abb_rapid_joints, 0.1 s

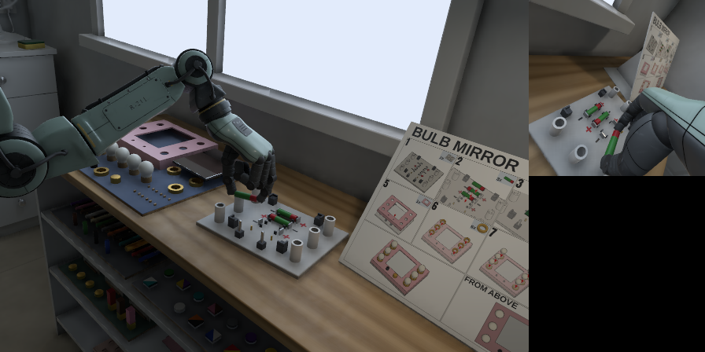R joints 10 10 106 -31 -94 49, 570 -177 84, 0 0 -100, 38 -92 0, 28, tips 20 24 149, 19 89 150, 8 52 82, -13 49 73. Torso joints 615. Base. Camera -21 -716 498, 69 58 -43, 67 -74 9
MoveAbsJ [9.5,10.1,106.4,-30.7,-94.2,49.4], vmax, fine, tool0;
g_MoveTo 28.1;
Set_thumb [20.2,23.6,149.1];
Set_index [19.4,89.3,150.1];
Set_middle [8.0,52.4,81.8];
Set_ring [-13.4,49.4,73.1];
Set_torso [614.9];
Set_base [0.0,0.0,0.0];

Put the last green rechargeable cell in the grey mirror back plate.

MoveAbsJ [11.4,14.5,99.7,-33.6,-95.8,56.4], vmax, fine, tool0;
g_MoveTo 13.2;
Set_thumb [20.6,27.4,148.8];
Set_index [20.2,85.8,149.4];
Set_middle [8.0,52.4,81.7];
Set_ring [-13.3,49.4,73.0];
Set_base [-0.1,0.0,0.0];
